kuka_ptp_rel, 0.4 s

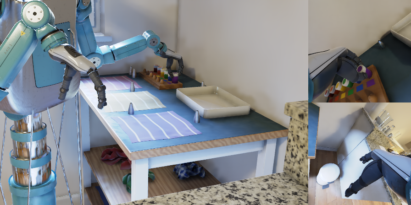R joints 24 31 -8 142 29 -115 31, 401 -250 214, 0 0 -100, 100 0 0, 96, tips 15 -12 123, 21 106 124, 4 106 125. L joints -5 26 50 98 13 -64 16, 305 685 65, 7 16 -99, -55 -82 -17, 23, tips 15 -26 125, 21 -64 125, 4 -65 125. Torso joints 336. Base. Camera 928 -1029 508, -37 88 -31, 92 40 2

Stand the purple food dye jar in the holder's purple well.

L: PTP_REL {A1 0.05, A2 -0.52, A3 -0.35, A4 -1.26, A5 -0.36, A6 1.65, A7 -0.10}
L: GRIP(8.4)
